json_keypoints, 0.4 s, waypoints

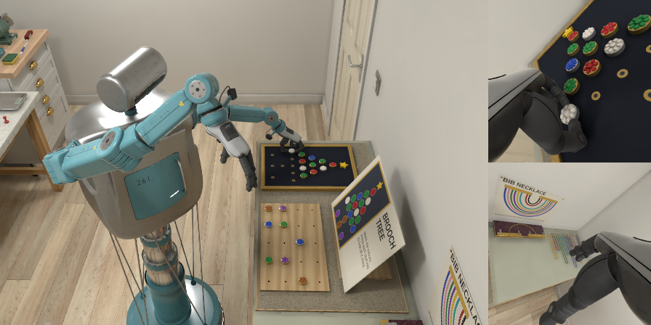R 505 56 621, 0 0 -100, 100 0 0, 96, tips 15 -12 123, 21 106 124, 4 106 125. L 14 711 21, 0 0 -100, -64 -77 0, 14, tips 17 -26 107, 17 -66 108, 6 -45 63. Base. Camera 1201 -436 1386, -61 45 -65, 61 79 -3
{"right": {"points": [505.4, 56.0, 740.7, 447.0, 55.9, 620.9, 563.0, 55.8, 620.5], "thumb": [15.0, -12.0, 123.1], "index": [21.2, 105.6, 124.3], "middle": [4.0, 106.3, 125.3]}, "left": {"points": [14.0, 710.2, 141.5, 3.0, 697.4, 21.4, 24.9, 723.6, 21.5], "thumb": [17.1, -26.3, 106.6], "index": [17.3, -66.3, 108.1], "middle": [6.4, -44.6, 62.9]}, "base": [0.0, 0.0, 0.000]}

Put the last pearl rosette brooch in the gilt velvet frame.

{"right": {"points": [505.4, 55.9, 740.7, 447.0, 55.8, 620.9, 563.0, 55.7, 620.5]}, "left": {"points": [14.0, 710.1, 141.7, 3.1, 697.4, 21.7, 24.8, 723.5, 21.8], "thumb": [16.7, -25.2, 106.7], "index": [16.9, -67.2, 107.8], "middle": [6.4, -44.1, 62.8]}}
